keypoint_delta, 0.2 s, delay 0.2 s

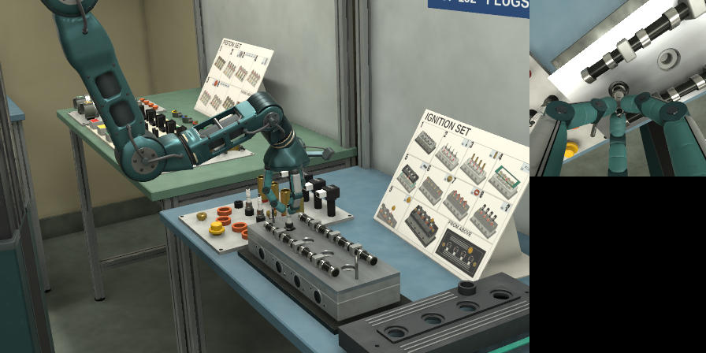R 18 597 1525, 0 100 -1, -60 -1 -80, 8, tips 0 -10 149, 11 6 151, -12 7 151. Base. Camera 715, -2 33 95, 100 6 0

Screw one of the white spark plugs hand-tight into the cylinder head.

R500501501473499509527499493t500497501i500500500m499500500 B500500500
